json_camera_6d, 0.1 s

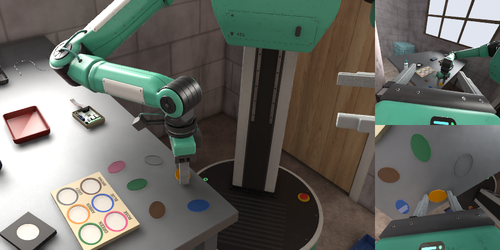R -13 111 927, 1 82 57, -17 -56 81, 49. L 245 -41 598, -95 -11 29, 30 -58 75, 110. Camera 633, 0 -82 -57
{"right": {"position": [-0.013, 0.111, 0.927], "rotation": [-0.985, 0.112, -0.135, -0.175, -0.563, 0.808], "gripper": 0.049}, "left": {"position": [0.245, -0.041, 0.598], "rotation": [-0.086, -0.804, -0.588, 0.300, -0.584, 0.754], "gripper": 0.110}}

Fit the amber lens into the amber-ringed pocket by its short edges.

{"right": {"position": [-0.034, 0.103, 0.906], "rotation": [-0.976, 0.136, -0.170, -0.217, -0.558, 0.801], "gripper": 0.046}, "left": {"position": [0.245, -0.042, 0.598], "rotation": [-0.087, -0.804, -0.589, 0.301, -0.585, 0.754], "gripper": 0.110}}
